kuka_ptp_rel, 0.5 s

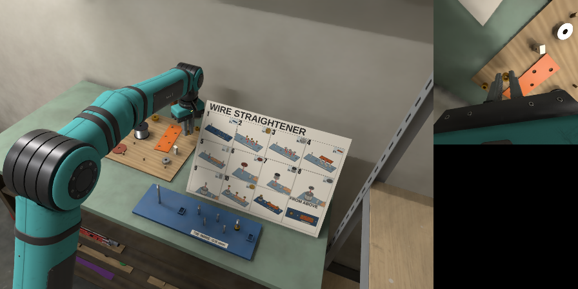R joints 20 22 83 0 75 -58, 818 -280 54, 0 0 -100, -62 79 0, 15. Camera -41 -347 763, 74 -4 -67, 1 -100 7

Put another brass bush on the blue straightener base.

PTP_REL {A1 -0.44, A2 -11.08, A3 12.66, A4 0.01, A5 -1.53, A6 0.43}
GRIP(7.9)
